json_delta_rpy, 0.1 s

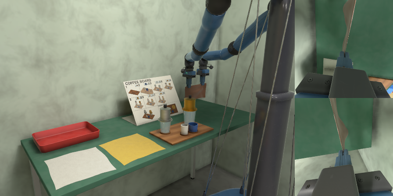R 665 -177 168, 0 -1 -100, 98 21 0, 2. L 629 -17 170, 0 0 -100, -98 -21 0, 2. Base. Camera -866 1035 552, 88 -41 -26, -42 -91 -1

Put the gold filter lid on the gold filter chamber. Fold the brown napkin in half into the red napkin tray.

{"right": {"grip": 0.00}, "left": {"grip": 0.01}}
